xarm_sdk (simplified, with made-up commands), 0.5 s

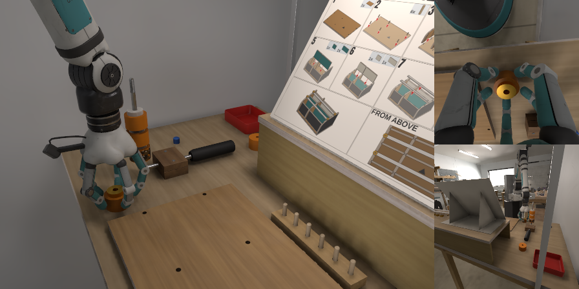R 438 -123 30, 0 0 -100, 97 -24 0, 56, tips 0 -36 147, 34 -11 147, 22 29 147, -21 29 146, -36 -11 147. Base. Camera -90 -503 455, 85 26 -45, 29 -96 0
arm.set_servo_cartesian([438.4, -123.3, 30.0, 180.0, 0.2, 76.4])
arm.set_gripper_position(303)
arm.move_thumb(0.0, -36.4, 146.7)
arm.move_index(34.4, -11.3, 146.5)
arm.move_middle(21.5, 29.2, 146.8)
arm.move_ring(-21.2, 29.1, 146.4)
arm.move_little(-35.8, -11.4, 146.7)
base.move(0.0, 0.0, 0.0)

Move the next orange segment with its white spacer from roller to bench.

arm.set_servo_cartesian([438.7, -123.1, 58.0, 180.0, 0.2, 76.4])
arm.set_gripper_position(310)
arm.move_thumb(0.0, -36.8, 146.7)
arm.move_index(35.4, -11.8, 146.5)
arm.move_middle(21.7, 29.8, 146.8)
arm.move_ring(-21.4, 29.6, 146.4)
arm.move_little(-35.2, -11.3, 146.7)
